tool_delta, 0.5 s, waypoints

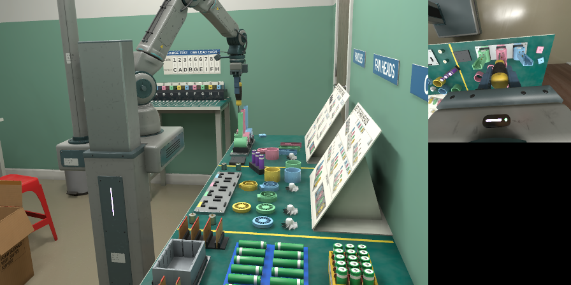R 94 223 1793, -1 100 0, 19 0 98, 31. Base. Camera 1285, -1 24 97, 100 4 0

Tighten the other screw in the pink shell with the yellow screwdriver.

R497497503500500389469 B500500500
